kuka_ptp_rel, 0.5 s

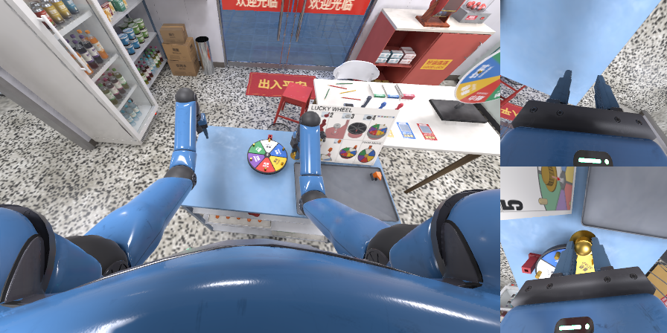R joints 4 24 88 0 -112 -108, 569 -252 111, 0 -1 -100, -97 -24 0, 31. L joints 1 40 71 0 -111 12, 653 224 164, 0 0 -100, -23 97 0, 44. Torso joints 750. Base. Camera 98 -2 809, 50 -2 -87, -3 -100 0

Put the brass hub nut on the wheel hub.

R: PTP_REL {A1 -9.55, A2 3.23, A3 -5.32, A4 0.08, A5 2.12, A6 -34.99}
R: GRIP(0.0)
